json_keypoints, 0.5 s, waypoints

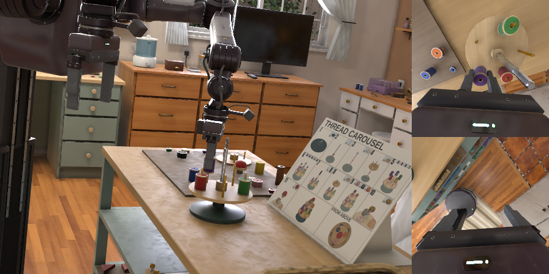R 366 -353 340, -1 0 -100, 0 -100 0, 110. L 460 151 126, 0 -1 -100, 20 -98 1, 30. Base. Camera 914 -1335 542, -30 93 -22, 94 33 13
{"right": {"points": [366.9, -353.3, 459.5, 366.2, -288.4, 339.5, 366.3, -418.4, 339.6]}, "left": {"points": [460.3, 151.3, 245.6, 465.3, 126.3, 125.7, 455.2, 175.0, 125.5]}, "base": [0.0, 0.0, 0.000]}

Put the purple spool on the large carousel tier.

{"right": {"points": [366.8, -353.3, 459.3, 366.1, -288.2, 339.4, 366.1, -418.2, 339.2]}, "left": {"points": [458.5, 151.2, 214.0, 465.5, 121.0, 94.2, 453.3, 180.5, 93.9]}}
